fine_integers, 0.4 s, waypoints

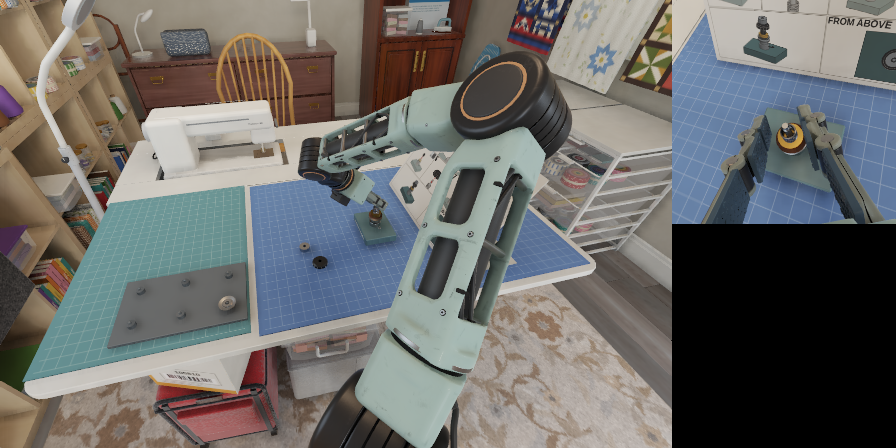R 454 -399 113, 7 -70 -71, -99 -11 1, 32. Base. Camera -13 85 615, 60 -45 -66, -60 -80 0
45381,-39931,11260,18761,-16726,7595,3225,0,0,0

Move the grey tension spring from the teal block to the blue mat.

45360,-39878,9759,18898,-16829,7552,3229,4,-12,2
